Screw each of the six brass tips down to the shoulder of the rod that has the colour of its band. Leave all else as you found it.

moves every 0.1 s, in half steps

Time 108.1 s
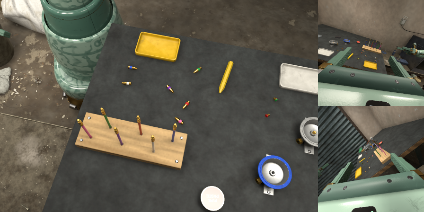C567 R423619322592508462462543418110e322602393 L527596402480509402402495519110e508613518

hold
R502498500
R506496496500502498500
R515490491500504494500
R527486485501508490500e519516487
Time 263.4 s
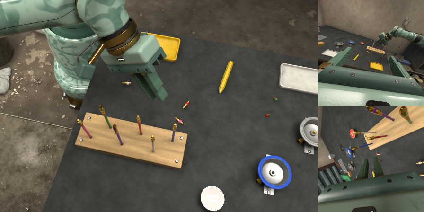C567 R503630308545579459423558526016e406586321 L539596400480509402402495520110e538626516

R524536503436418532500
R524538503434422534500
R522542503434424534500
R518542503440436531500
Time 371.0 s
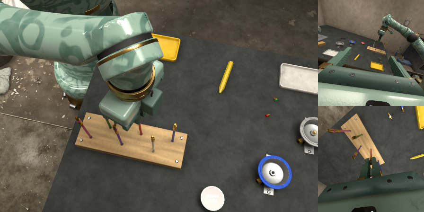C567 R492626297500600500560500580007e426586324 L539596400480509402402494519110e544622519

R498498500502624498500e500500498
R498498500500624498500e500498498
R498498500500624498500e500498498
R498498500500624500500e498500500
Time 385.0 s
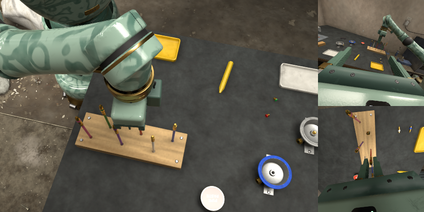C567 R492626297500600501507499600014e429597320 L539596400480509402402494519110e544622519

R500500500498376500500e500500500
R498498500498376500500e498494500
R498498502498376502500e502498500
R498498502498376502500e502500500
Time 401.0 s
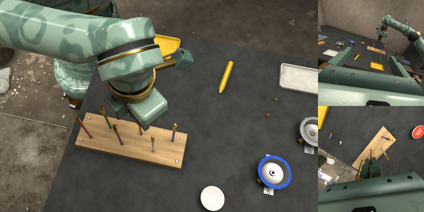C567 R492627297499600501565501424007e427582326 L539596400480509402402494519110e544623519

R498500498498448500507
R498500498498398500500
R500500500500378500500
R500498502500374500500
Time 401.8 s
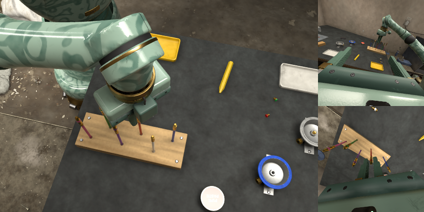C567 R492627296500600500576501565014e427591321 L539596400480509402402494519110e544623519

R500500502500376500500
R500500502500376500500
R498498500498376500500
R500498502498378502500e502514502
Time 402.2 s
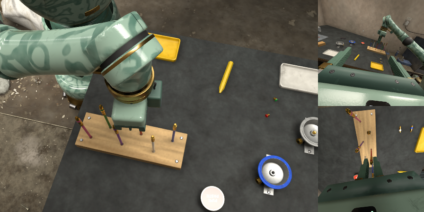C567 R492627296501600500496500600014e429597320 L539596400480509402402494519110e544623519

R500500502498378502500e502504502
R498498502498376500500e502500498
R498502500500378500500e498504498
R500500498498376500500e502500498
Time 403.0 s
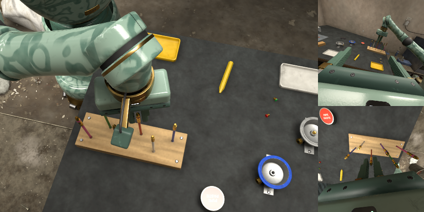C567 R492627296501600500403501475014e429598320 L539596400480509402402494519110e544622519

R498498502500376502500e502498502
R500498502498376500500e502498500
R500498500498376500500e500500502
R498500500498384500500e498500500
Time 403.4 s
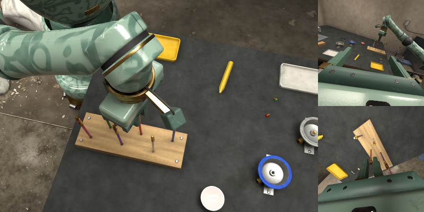C567 R492627296500600500459500409014e429598320 L539596400480509402402494519110e544622519

R498500502500424500500
hold
R500498500500496500500
hold
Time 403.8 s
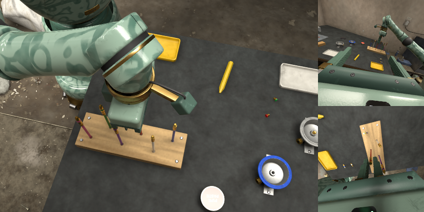C567 R492627296500600501481501402014e429598320 L539596400480509402402494519110e543622519

hold
R498498502500550500495
R498498502500600500500
R498498502500624500497
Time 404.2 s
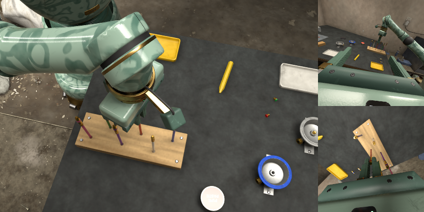C567 R492627297500600500440500420008e428596321 L539596400480509402402494519110e544622520

R498498500500622498500
R498498500500624498500
R498498500500622500500
R498498500500622500500
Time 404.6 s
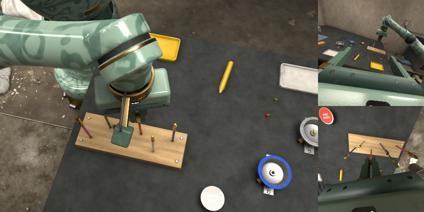C567 R492627297500600500400500496007e426590322 L539596400480509402402494519110e543622520

R498498500500624500500e499468512
R498498500502626500500
R498498500502626500500e500488506
R498498500500624500500e498500500
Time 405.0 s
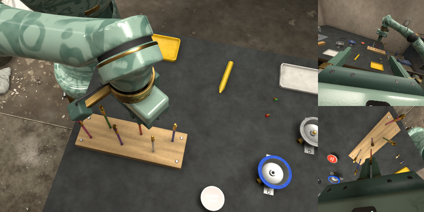C567 R492627297500600500427500569007e426586324 L539596400480509402402494519110e544622519

R498498500500624498500e500504498 Le502502498
R498498500500622498500e500500498
R498498500500624498500e498498500
R498498500500624500500e500500502
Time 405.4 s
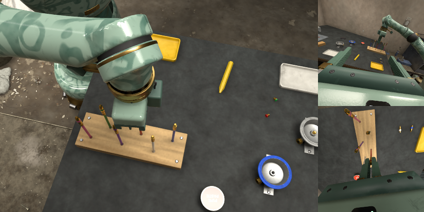C567 R492627297500600500519500598007e426586324 L539596400480509402402494519110e544623519

R498498500502624500500e502500502
R498498500502624498500e502500500
R498498500500624498500e498502498
R498498500500624500500e498504500
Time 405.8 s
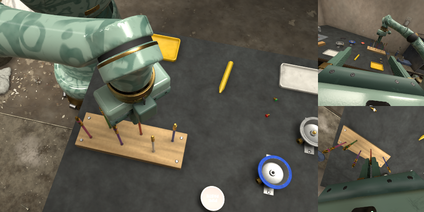C567 R492627297500600500589500546007e426586324 L539596400480509402402494519110e544623519

R498498500500622500500e500504500
R498498500500622498500e500500498
R498498500500624498500
R498498500500624498500
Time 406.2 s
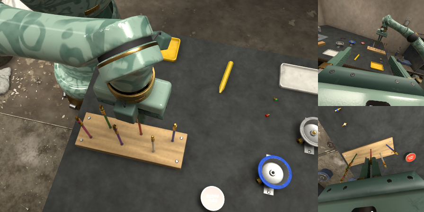C567 R492627297500600500591500459007e426585324 L539596400480509402402494519110e544622519

R498498500500616498500
R498498500500574500500
R498498500500528500500
hold
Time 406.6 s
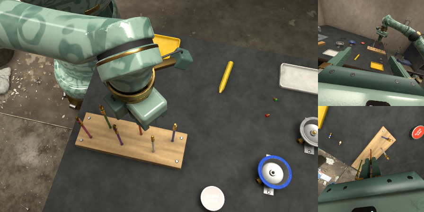C567 R492627297500600500565500424007e426582326 L539596400480509402402494519110e544622519

hold
R498498500500452500507
R498498500500404500500
R500500502498380500500
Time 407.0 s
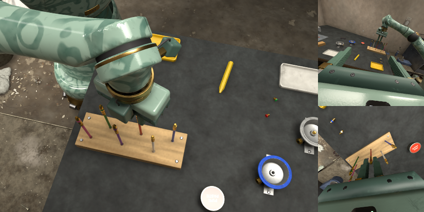C567 R492627296500600501591500459014e426584324 L539596400480509402402494519110e544622519

R500500502498380502500
R500500502498384502500
R500500502500382502500
R498500500500382500500
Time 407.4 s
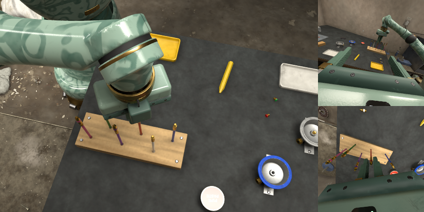C567 R492627297500600500595500532014e427590322 L539596400480509402402494519110e544622519

R498498500500384500500
R498498502498382502500
R500500502498382502500
R500500502500382502500
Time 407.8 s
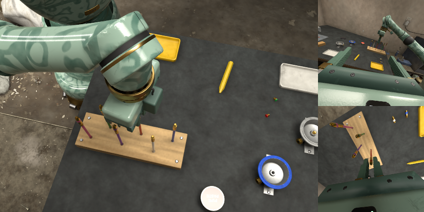C567 R492627297500600500529500596014e428595320 L539596400480509402402494519110e544622519

R500500500500382500500
R500498500498382500500e502510498
R498498502498382500500e500500498
R498498502498382502500e500498500
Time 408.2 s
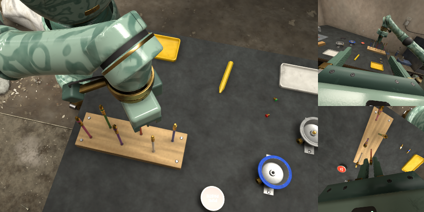C567 R492627297500600500446500584014e429598320 L539596400480509402402494519110e544622519

R498500500500382502500e502500502
R500500500500382500500e500500500
R500498502500382500500e500500500
R498498502498382500500e500500498
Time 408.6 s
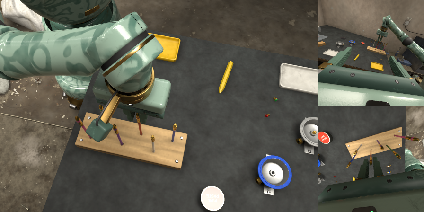C567 R492627297500600500403500526014e429598320 L539596400480509402402494519110e544623519

R500498500498382500500e500498500
R498498500498382500500e496500500
R500498502500384500500e502502500
R500498502500382500500e500500500
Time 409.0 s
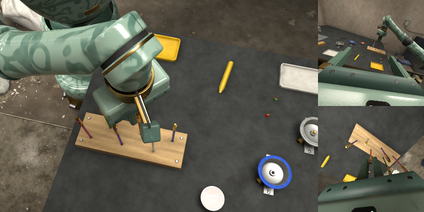C567 R492627297500600500424500436014e429598320 L539596400480509402402494519110e544622519

R500500500500390500500e500500500
R498498500498428500500
hold
R500498502500496500500
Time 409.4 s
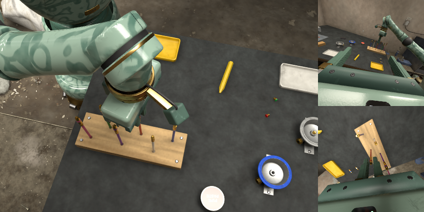C567 R492627297500600500457500410014e429598320 L539596400480509402402494519110e544622519

hold
hold
R498498500500548500495
R498498498500596498500
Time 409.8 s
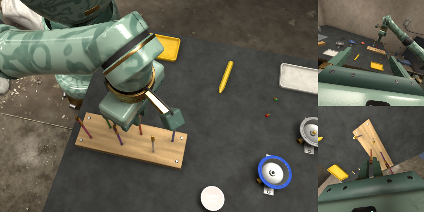C567 R492627297500600500438500421008e429597320 L539596400480509402402494519110e544622519

R498498498500616498496
R498498500500618500497
R498498500500620500500
R498498500500618500500
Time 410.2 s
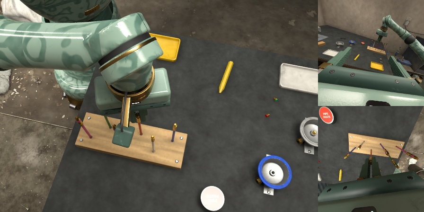C567 R492627297500600500401500484007e427592321 L539596400480509402402494519110e544622519

R498498500500618500500
R498498500502616500500
R498498500500616498500
R498498500500618500500
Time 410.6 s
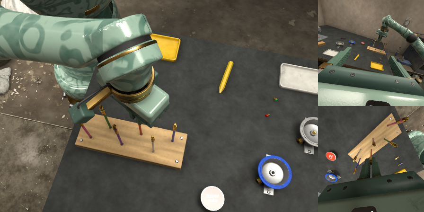C567 R492627297500600500430501571007e426587323 L539596400480509402402494519110e544622519

R498498498500620500500e502494506
R498498500502618500500e500502502
R498498500500616498500e498502500
R498498500500618498500e498502498
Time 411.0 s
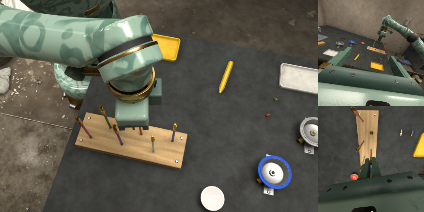C567 R492627297500600500508500600007e426586324 L539596400480509402402494519110e544622519

R498498498500618498500e502502498
R498498498502618500500e502498502
R498498498500618500500e504498504
R498498498500618500500e500500502
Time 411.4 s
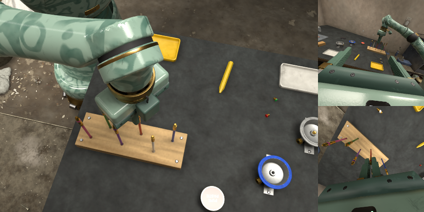C567 R492627297500600500580500559008e427586324 L539596400480509402402494519110e544622519

R498498500500618500500e498504500
R496498500500618498500e498502496
R498498500500618498500e498500498
R498498500500620500500
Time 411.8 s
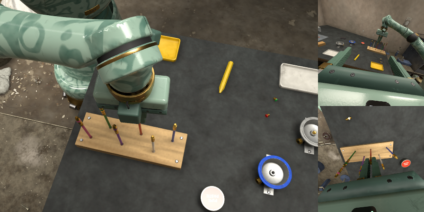C567 R492627296500600500598500479008e426586323 L539596400480509402402494519110e544622519

R498498500500618500500
R498498502500610498500
R498498502500572498500
hold
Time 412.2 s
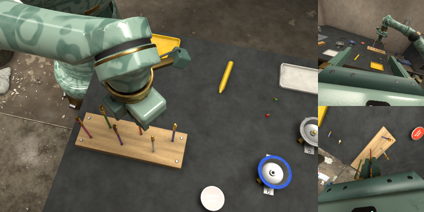C567 R492627296500600500566500425007e426582325 L539596400480509402402494519110e544622519

hold
R500498500500500500500
hold
hold
R500476504500500500511
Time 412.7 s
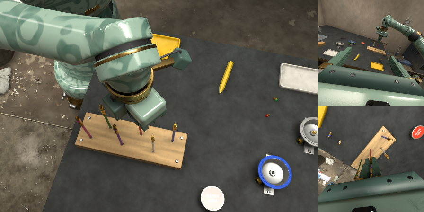C567 R492627296500600500566500425007e426582325 L539596400480509402402494519110e544622519

R497452510500494500500
R494424534500466500500e495482512
R489432557500434500500e488498493
R486464571500410500500e473508480
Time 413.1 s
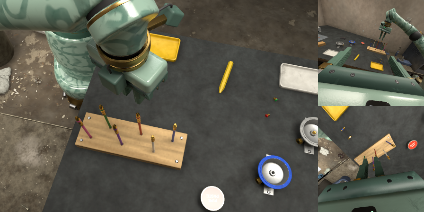C567 R491614305501600500586500449018e425580327 L539596400480509402402494519110e544622519

R485498581500398502500e467518476
R483524589498394502500e468532470
R483542593500390502500e476544467
R483556591500390502500e488558469
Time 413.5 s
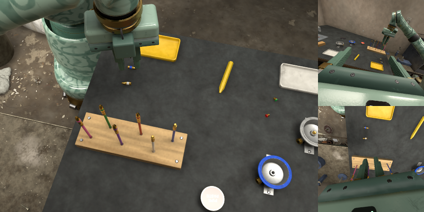C567 R488618320500600499599500513018e419586321 L539596400480509402402494519110e544622519

R485566587502392502500e499564474
R485572585502392502500e503566478
R486578579502394502500e511572483
R488574563502406502500e511566487
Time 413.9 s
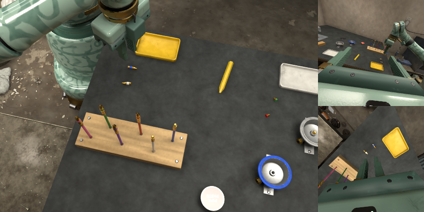C567 R485632337500600499562501578018e420599316 L539596400480509402402494519110e543622520

R491566550500420500500e510556493
R492550532500442500500
R495536518502460500500
R498520508502478502500
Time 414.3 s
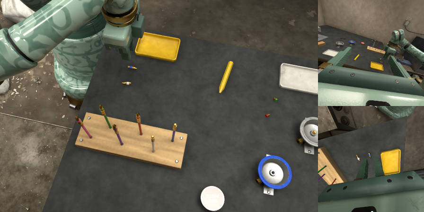C567 R484643344500600500521500598018e421609315 L539596400480509402402494519110e543621520

R500508502
hold
hold
R498508500
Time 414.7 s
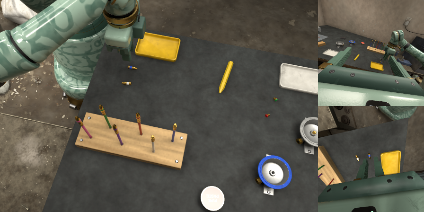C567 R484645345500600500518500598018e422610315 L539596400480509402402494519110e543622520

R498518498500502500500
R498530494500504498500
R500538492
R500538494500502500500
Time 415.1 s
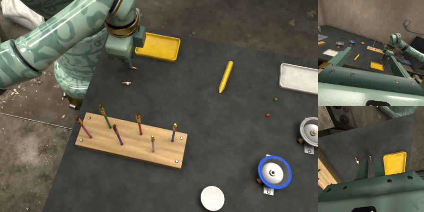C567 R484652343500600500520500598018e421615314 L539596400480509402402494519110e543622520

R500534496500502500500e498536498
R498528498
R498524500
R500516502
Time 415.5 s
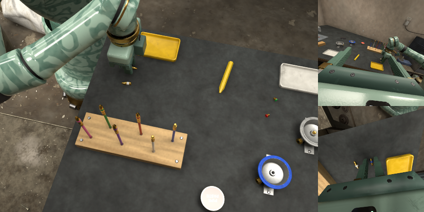C567 R484657343500600500521500598018e420621314 L539596400480509402402494519110e543622519

R500512502
R500508500
hold
hold
R500508500500500500495
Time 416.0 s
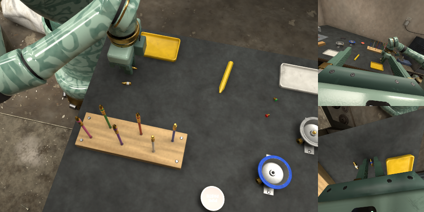C567 R484658343500600500521500598018e420622314 L539596400480509402402494519110e543622520

hold
R500508500500500500496
hold
R500508502500500500497
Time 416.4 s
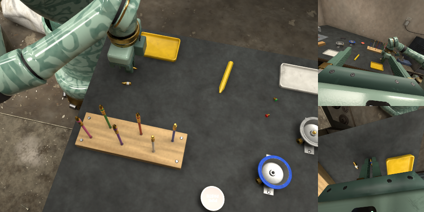C567 R484658343500600500521500598007e420622314 L539596400480509402402494519110e543622520

hold
hold
hold
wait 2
R500482498
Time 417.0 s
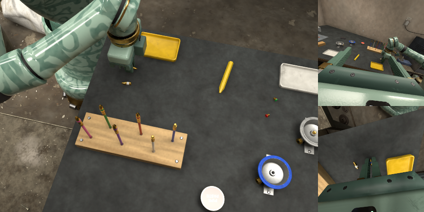C567 R484658343500600500521500598007e420622314 L539596400480509402402494519110e543622519

R502452492496504500500
R511422475480516497500e510424507
R523408455462532494500e517402515
R532410434449544489500e523396525
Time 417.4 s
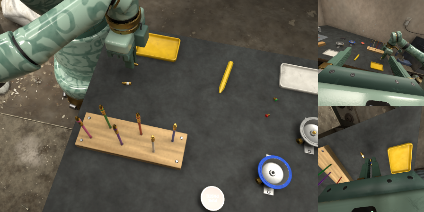C567 R486644338501599486532512594007e422607315 L539596400480509402402494519110e543622520

R539418418439552485500e524404531
R543426408431556474500e528426534
R547434402426556466500e534448534
R550442399422554456500e538472530
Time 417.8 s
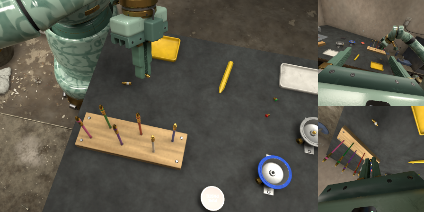C567 R495629319502582442568541561007e428591322 L539596400480509402402494519110e544622519

R548448400419548447500e541494524
R547460404419540441500e537518514
R545472416421530438500e537534510
R536484432429520442500
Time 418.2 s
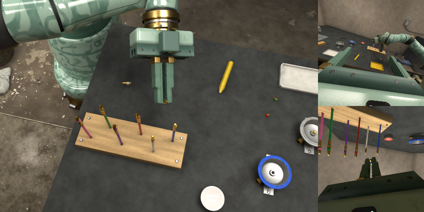C567 R505620299502537407595529513007e436593326 L539596400481509402402494519110e543622519

R527494453441510451500
R516508473456504461500
R509516486467500472500
R504512496481498485500
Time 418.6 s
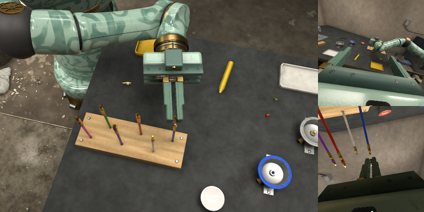C567 R509621292502503400600502502007e441601327 L539596400480509402402494519110e543622520

hold
hold
R498500500
hold
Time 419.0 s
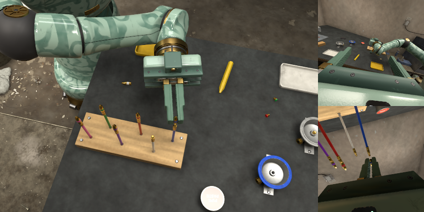C567 R510621292503499400600500503007e441602327 L539596400480509402402494519110e543622520

hold
R500502500502502500500
R500504500
R498506500
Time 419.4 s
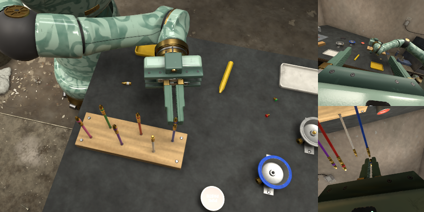C567 R510622292502500400600500502007e442602327 L539596400480509402402494519110e543622520

R498506500
R498506500
R500506500
R500506500
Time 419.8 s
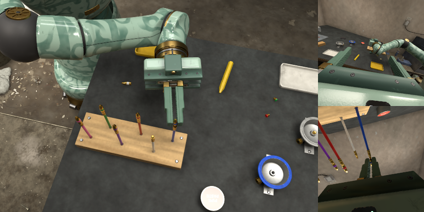C567 R510624291502500400600500502007e442603327 L539596400480509402402494519110e543622520

R498504502
R498504502
R498502502
hold
hold
